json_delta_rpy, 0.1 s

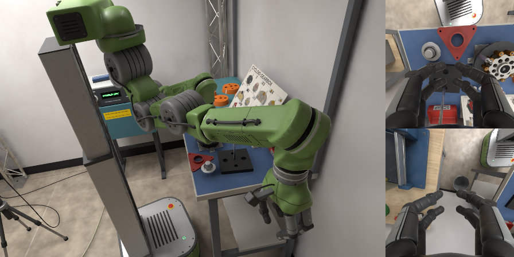R 262 -716 279, 0 0 -100, 0 100 0, 25, tips 18 -20 146, 18 21 146, -18 21 146, -18 -20 147. L 336 -189 139, 0 -1 -100, 31 95 -1, 16, tips 18 17 145, 18 -15 145, -18 -14 144, -18 14 144. Base. Camera 9 -951 759, 27 79 -56, 92 -38 -11

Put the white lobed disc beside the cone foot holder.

{"left": {"position": {"x": 8.7, "y": 21.8, "z": 2.2}, "rotation": {"roll": -0.1, "pitch": 0.0, "yaw": -7.8}, "grip": 0.19}}
